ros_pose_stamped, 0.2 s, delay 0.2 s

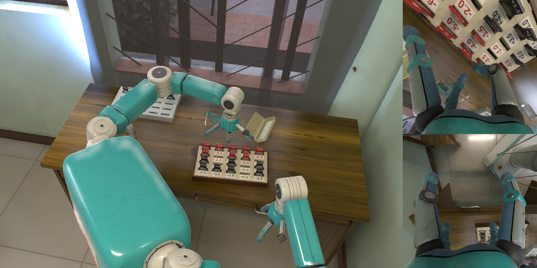R 397 -278 181, 0 0 -100, 0 100 0, 126, tips 0 -73 123, 72 0 123, 0 72 123, -72 0 123. L 526 163 99, 0 0 -100, -63 -78 0, 17, tips 0 15 123, 94 0 110, 0 -15 123, -95 0 110. Base. Camera -80 -592 1197, 35 56 -75, 85 -53 0
right_pose: {position: {x: 0.3971, y: -0.2777, z: 0.1813}, orientation: {x: 0.000, y: -1.000, z: 0.000, w: 0.001}}
right_gripper: {position: 0.1261}
right_thumb: {thumb_x: 0.0000, thumb_y: -0.0726, thumb_z: 0.1232}
right_index: {index_x: 0.0724, index_y: 0.0000, index_z: 0.1233}
right_middle: {middle_x: 0.0000, middle_y: 0.0724, middle_z: 0.1233}
right_ring: {ring_x: -0.0724, ring_y: 0.0000, ring_z: 0.1233}
left_pose: {position: {x: 0.5255, y: 0.1625, z: 0.0988}, orientation: {x: -0.943, y: 0.333, z: 0.002, w: 0.000}}
left_gripper: {position: 0.0170}
left_thumb: {thumb_x: 0.0000, thumb_y: 0.0153, thumb_z: 0.1234}
left_index: {index_x: 0.0943, index_y: 0.0000, index_z: 0.1103}
left_middle: {middle_x: 0.0000, middle_y: -0.0151, middle_z: 0.1231}
left_ring: {ring_x: -0.0947, ring_y: 0.0000, ring_z: 0.1099}
base: {forward: 0.0000, left: 0.0000, turn_left: 0.000}

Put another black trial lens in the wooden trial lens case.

right_pose: {position: {x: 0.3970, y: -0.2775, z: 0.1814}, orientation: {x: 0.000, y: -1.000, z: 0.000, w: 0.001}}
right_index: {index_x: 0.0723, index_y: 0.0000, index_z: 0.1233}
left_pose: {position: {x: 0.4903, y: 0.2466, z: 0.1065}, orientation: {x: -0.942, y: 0.337, z: 0.002, w: 0.000}}
left_gripper: {position: 0.0172}
left_thumb: {thumb_x: 0.0000, thumb_y: 0.0154, thumb_z: 0.1234}
left_index: {index_x: 0.0966, index_y: 0.0000, index_z: 0.1081}
left_middle: {middle_x: 0.0000, middle_y: -0.0149, middle_z: 0.1234}
left_ring: {ring_x: -0.0961, ring_y: 0.0000, ring_z: 0.1088}
base: {forward: -0.0003, left: 0.0000, turn_left: 0.000}
